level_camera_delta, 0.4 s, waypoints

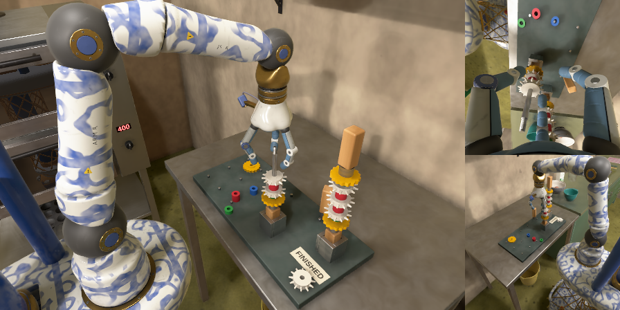R 67 434 593, 0 100 0, 98 0 22, 63, tips 0 -39 147, 34 20 147, -34 20 147. Base. Camera 661, -3 58 81, 100 5 0

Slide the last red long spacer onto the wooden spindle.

R461545554500518500499t500499500i501500500m500500500 B500500500
